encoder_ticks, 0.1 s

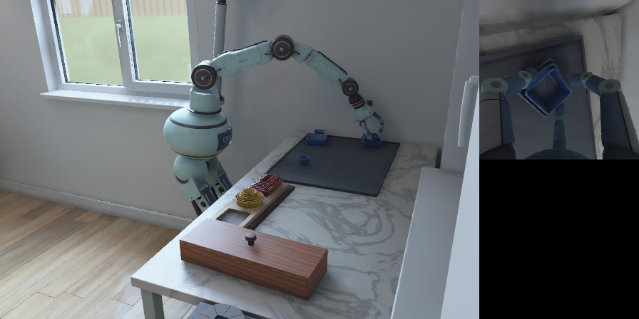R joints -16 59 61 -1 23 59, 722 225 70, 47 16 -87, 68 -69 24, 62, tips 0 -45 147, 23 13 144, -39 24 147. Torso joints 282. Base. Camera 993 -1751 700, -41 84 -36, 90 43 -4
1862,2714,2746,2033,2315,2717,62,0,-45,147,23,13,144,-39,24,147,282,0,0,2048

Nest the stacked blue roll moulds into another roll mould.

1862,2715,2745,2033,2316,2717,47,0,-33,145,23,13,144,-28,9,144,282,0,0,2048
